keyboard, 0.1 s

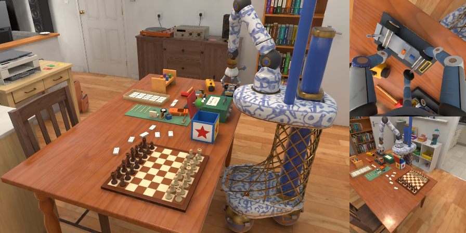R 393 666 1778, 10 95 29, -31 31 -90, 83, tips 0 -47 147, 44 24 147, -44 24 147. Base. Camera 760, 0 46 89, 100 0 0

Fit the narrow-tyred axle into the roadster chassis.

> f2 x15 middle 1 0 0
